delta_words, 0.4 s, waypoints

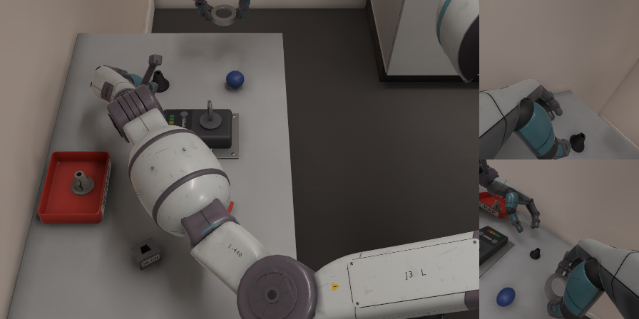R -39 903 1163, 1 100 -1, -100 1 4, 49, tips 22 20 153, 30 91 154, 6 89 154. L -225 957 992, 29 65 71, 93 0 -37, 52, tips 21 -22 153, 30 -94 155, 6 -95 154. Camera 1050, 0 78 63, 100 0 0

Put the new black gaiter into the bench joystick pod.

R right 0 tipaway 0 close 15t501517498i499489498m501493498 L right 11 down 26 away 25 cw 4 close 1t500498500i500501500m500501500
